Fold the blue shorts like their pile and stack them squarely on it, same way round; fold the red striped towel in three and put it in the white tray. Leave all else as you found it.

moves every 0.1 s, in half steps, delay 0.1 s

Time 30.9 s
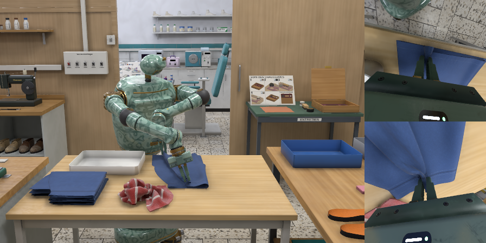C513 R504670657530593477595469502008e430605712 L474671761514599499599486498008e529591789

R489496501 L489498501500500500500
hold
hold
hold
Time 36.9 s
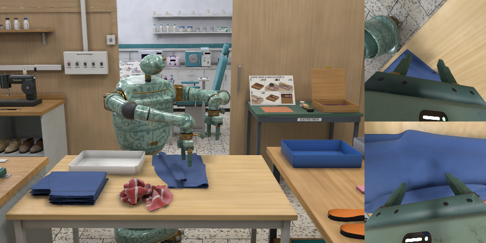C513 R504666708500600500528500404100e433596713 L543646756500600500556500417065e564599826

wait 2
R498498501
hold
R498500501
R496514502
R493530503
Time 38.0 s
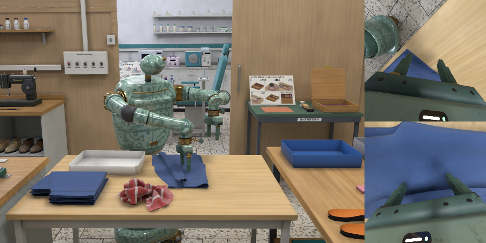C513 R502673708500600500528500404100e432600712 L543646756500600500556500417065e564599826

hold
hold
R490498498
R480496496
R472496493
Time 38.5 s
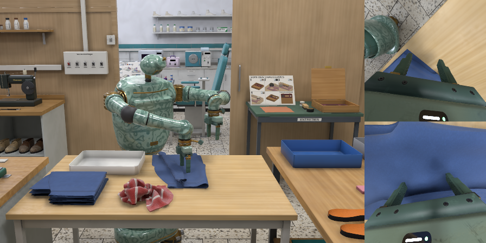C513 R501674708500600500528500404100e430600711 L544646756500600500556500417065e564599826

R467498491
R463498491
R460498490
R458500491
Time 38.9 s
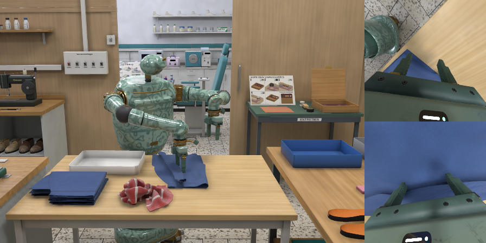C513 R493673707500600500528499404100e423599708 L543646756500600500556500417065e564599826

R458500491
R461498492
R465498492
R471500494
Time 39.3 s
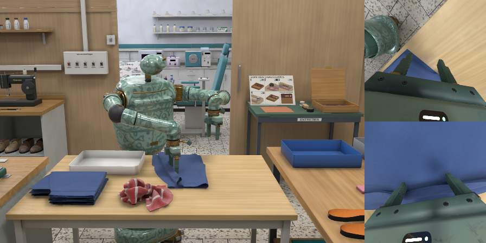C513 R486673705500600500528499404100e417599707 L543646756500600500556500417065e564599826

R475500494
hold
R495498498
hold
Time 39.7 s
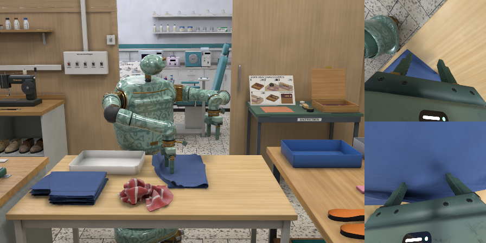C513 R481673704500600500528500404100e412598706 L543646756500600500556500417065e564599826

hold
hold
hold
hold
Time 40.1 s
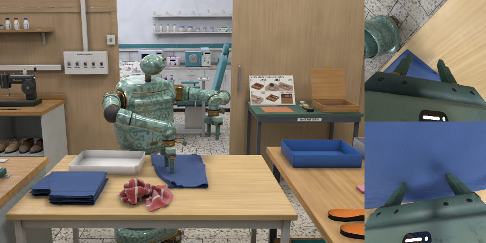C513 R481673704500600500528500404100e412598706 L543646756500600500556500417065e564599826

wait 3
R497490504500504500490 L490504478500510500510
R494482505500506500490 L479510457500518500500
R491478504500508500481 L472514440499524498500
R489476510500510500500 L470518432499530498500
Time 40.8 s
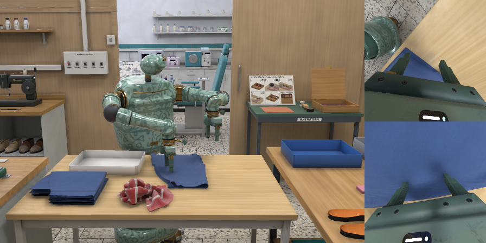C513 R480671704500600500525500403090e411597705 L541647750500600500548501412075e559601818

R485478516500510500500 L465526426498534501500
R480484518502512499500 L460532420497538499500
R478492524502516499500 L454536418497536499500
R476496529500520500500 L452540421497532499500
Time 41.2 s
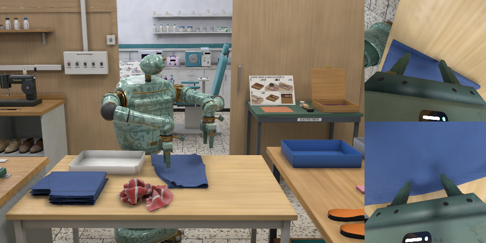C513 R477667707501600500516500401076e406595705 L533653734500600501524501403075e546606802

R474498534501520502500 L455542433497528499500
R474500534501518502500 L457540443497524499500
R476500534500514500500 L460536453497520499500
R479498530500512500500 L467530463497518499500
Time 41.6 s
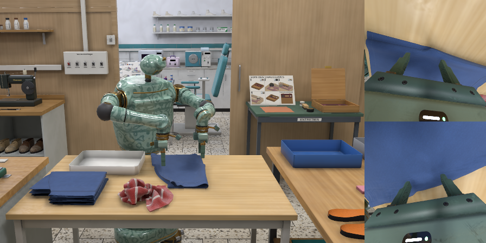C513 R472667713500600500504500400076e403596704 L524661722499600501506501400075e534609793

R487498519 L480518481
L493506494497504499500
hold
hold
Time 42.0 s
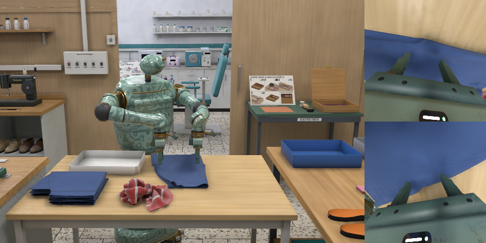C513 R470667717500600500498500400076e401596704 L519666717500600500498500400075e526611789

R500514500 L497516499
R500528500 L497534499
R498536501 L498544501
R498532501 L498540501
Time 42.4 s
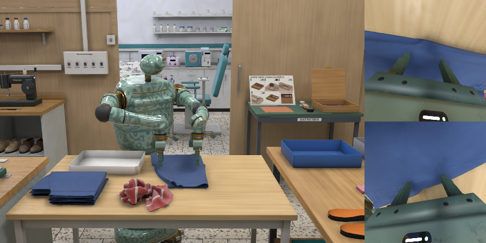C513 R470671717500600500498500400076e402599704 L519670716500600500498500400075e525614789

R501518502 L498524501
R501506502
hold
hold
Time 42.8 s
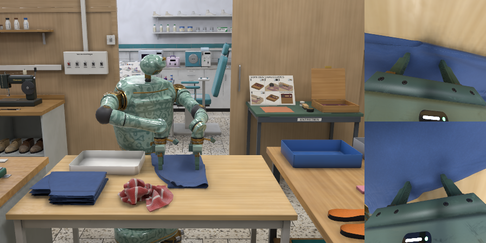C513 R470674717500600500498500400076e402600705 L519674717500600500498500400075e524615789

R500504500500500500490 L498504501500500500490
R500504500500500500490 L498504501500500500490
R500504500500500500490 L500504500500500500492
R500504500500500500490
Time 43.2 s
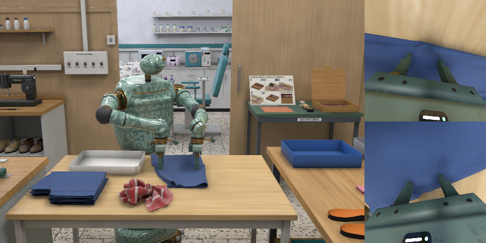C513 R470674717500600500498500400056e402600704 L519674717500600500498500400058e523615789

R498506501500500500504
hold
hold
hold
L500504500500500500503
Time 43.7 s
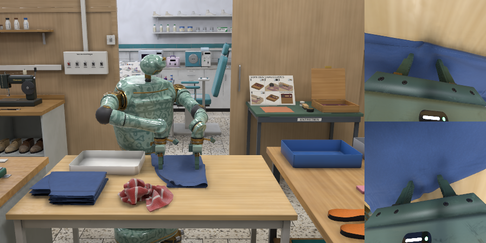C513 R470674717500600500498500400060e402600704 L519674717500600500498500400058e523615789

hold
L500504500500500500497
hold
hold
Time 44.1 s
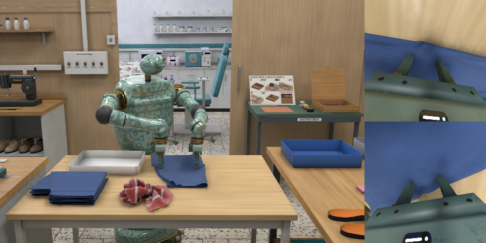C513 R470674717500600500498500400060e402600704 L519674717500600500498500400058e523615789

R500504500500500500490 L500504500500500500490
R500504500500500500490 L500504500500500500490
R498506501500500500492 L500504500498500501495
hold
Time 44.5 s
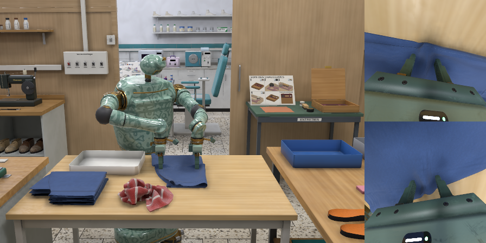C513 R470674718500600500498500400043e402600704 L519674717500600500498500400046e524615789

L500504500500500500500
hold
hold
hold
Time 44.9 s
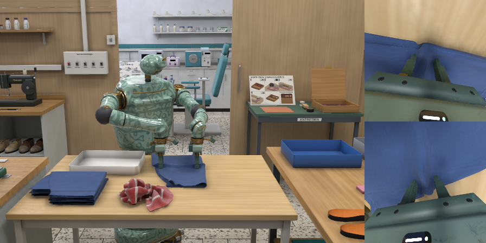C513 R470674718501600500498500400043e402600704 L519674717500600500498500400044e523615789

R499504498501500502490 L500504500500500500490
R499504498501500502490 L500504500500500500490
R498506501500500500490 L500504500500500500490
R498506501500500500495 L500504500500500500494
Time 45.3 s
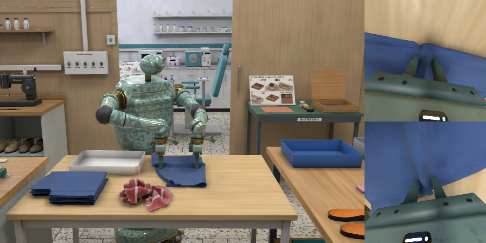C513 R470674717500600500498500400033e402600704 L519674717500600500498500400032e523615789

hold
hold
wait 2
R498506501500500500490 L501504502500500500490
R498506501500500500490 L501504502500500500490
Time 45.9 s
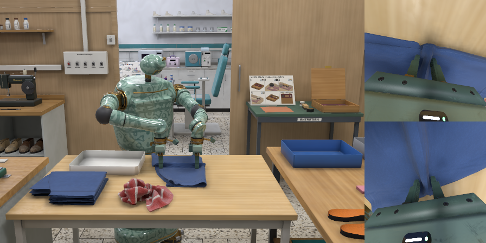C513 R470674717500600500498500400029e402600704 L519674717500600500498500400028e523615789

R499506498500500500490 L500506500500500500490
R499506498500500500490 L500506500500500500490
R497506499501500502494 L500506500500500500494
R498506501501500502494 L500506500500500500494
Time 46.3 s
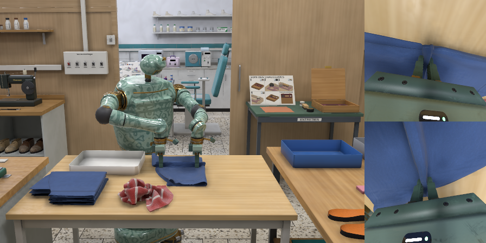C513 R470674717501600500498500400012e402600704 L519674717500600500498500400008e523615789

hold
hold
hold
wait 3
R497488499 L501488502
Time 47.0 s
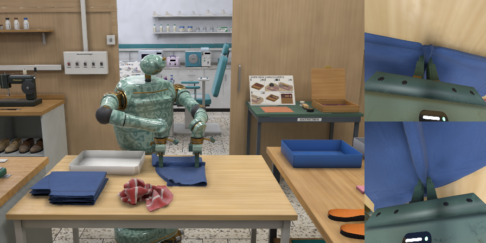C513 R470674717500600500498500400009e402600704 L519674717500600500498500400008e524615789

R497468499 L501468502
R498448501 L501446502
R499434503 L499432503
R499430503 L499428503
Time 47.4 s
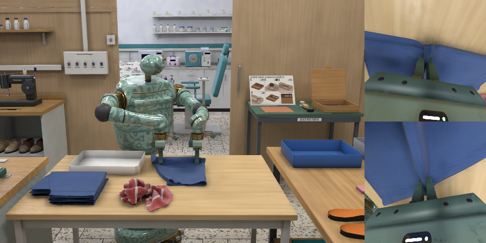C513 R470664717500600500498500400008e401595704 L519664717500600500498500400008e526611789

R500432500 L500430500
R500442500 L500440500
R498454501 L499452503
R498474501 L499474503
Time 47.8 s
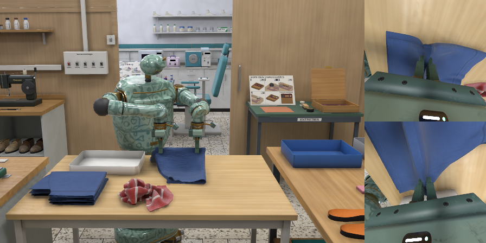C513 R470652717500600500498500400008e400588705 L519652717500600500498500400008e527604789

hold
L500498500
hold
hold
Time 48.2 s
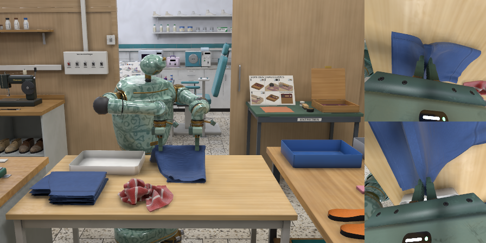C513 R470651717500600500498500400008e400588705 L519651717500600500498500400008e527604789

hold
hold
R499500503
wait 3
R499476503496500500500 L498476501498500501500
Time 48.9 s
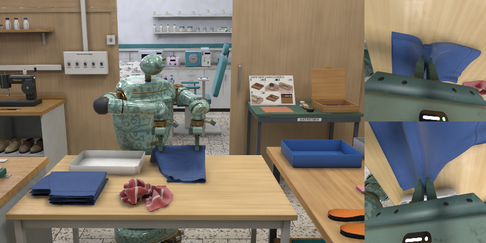C513 R470651718500600500498500400008e400588705 L519651717500600500498500400008e527604789

R499452503494500501500 L498452501496500500500
R497438504494500501500 L499438503493500499500
R497438504492500502500 L499438503491500500500
R499436503491500500500 L498434501492500502500
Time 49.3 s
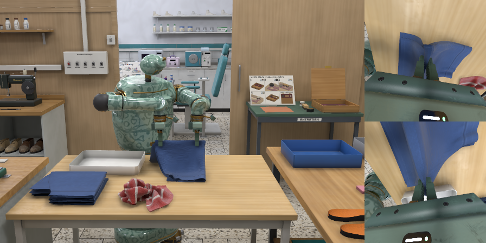C513 R469641718500600496498496400008e400581706 L519641716500600496498496400008e530599790

R501432502491500500500 L498432501492500502500
R498428501491500500500 L499430503491500500500
R498428501489500501500 L502428504491500500500
R500432500487500502500 L501430502489500501500
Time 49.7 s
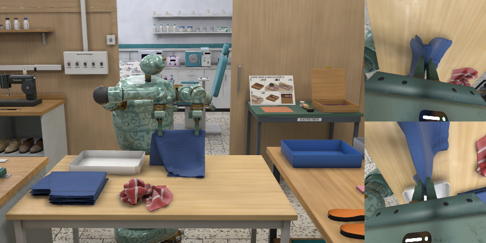C513 R469627718500599489498489401008e400572708 L519627717500599489498489401008e532591791

R501436497487500502500 L501436502488498499500
R502442495486490498500 L504442503485490496500
R506446493482480495500 L506446504482482495500
R512448488480474494500 L508448507480476494500
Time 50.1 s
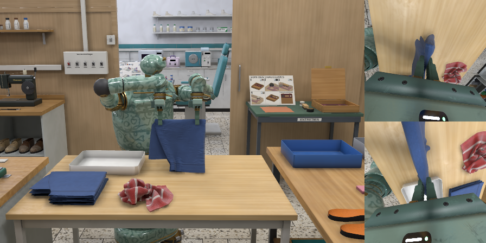C513 R470613717502598480503480402008e399564711 L519614717502598479503479402008e536585794

R519450484477472493500 L511448508477472493500
R527452478477472493500 L516452510477470493500
R530454475479472492500 L519454513479472492500
R535458472479472492500 L520460515481472493500
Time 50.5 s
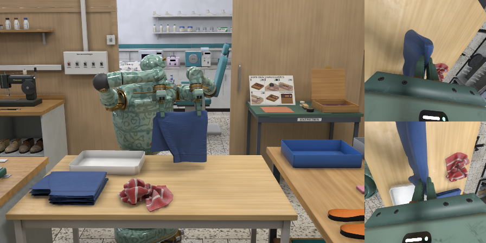C513 R475603713512593466521464409008e399558714 L522603718513593465521463409007e542581800

R537462471479472492500 L518464516481474493500
R539470470481474493500 L518468516481476493500
R538474469483478492500 L521474517482476495500
R537478471483480492500 L521480517484478494500
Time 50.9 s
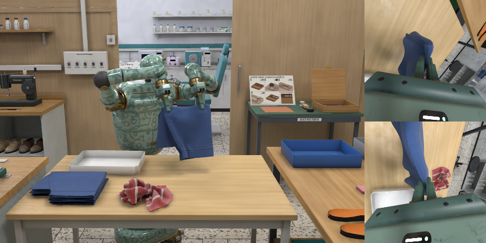C513 R482597707523587457534452419008e400557715 L526596721523587457534451419007e545578803

R535482472484480494500 L518482516486480493500
R532486474487480495500 L517486516487482495500
R530490475487482495500 L517490516488484497500
R531492476487484495500 L516492515489484496500
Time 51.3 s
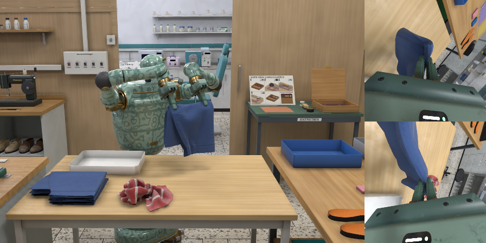C513 R490593700534581452544441432008e402559714 L531593724534580451544440433007e549575809

R528494480488486494500 L513494514489486496500
R516496488 L509496509
R505496496497498499500
hold
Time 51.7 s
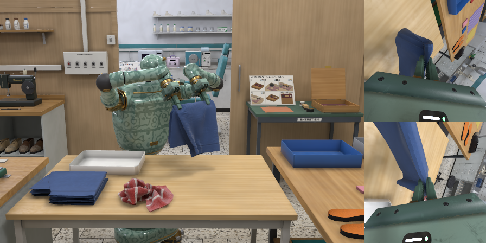C513 R495592696540577450548436440008e403560713 L534592726540577449547436440007e551575811

hold
hold
hold
hold
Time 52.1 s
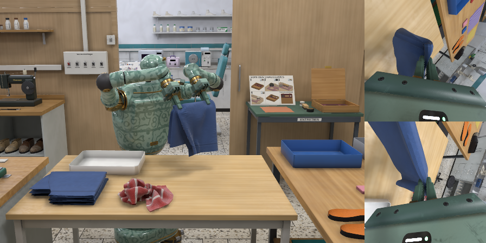C513 R495592696540577450548436440008e403560713 L534592726539577450547436439007e551575811

hold
hold
hold
hold
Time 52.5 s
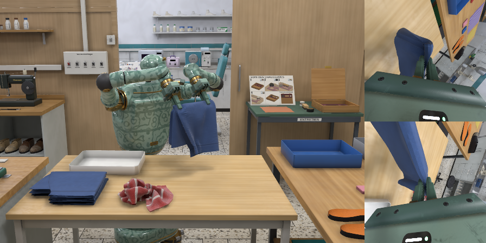C513 R495592696540577450548436440008e403560713 L534592726539577450547436439007e551575811

hold
hold
hold
hold
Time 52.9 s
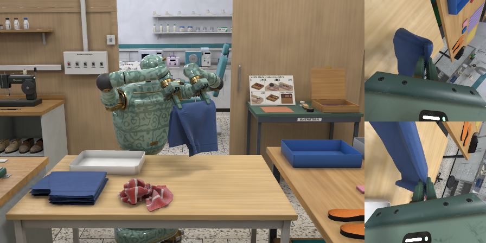C513 R495592696540577450548436440008e403560713 L534592726539577450547436439007e551575811

hold
hold
hold
hold
